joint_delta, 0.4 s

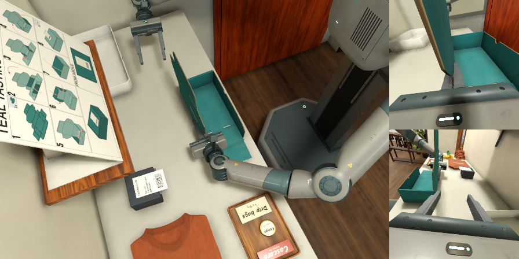R joints 58 43 -54 39 -45 85 -100, 731 -356 949, 17 92 -36, 98 -17 2, 84. L joints 52 23 -72 66 -49 47 -88, 663 -59 844, 0 -94 -35, -100 -1 0, 3. Torso joints 756. Base. Camera 805 488 1887, -11 -45 -89, -93 36 -7

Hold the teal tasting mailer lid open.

R477498494581502492524500 L495497504492502505489497 B500500500
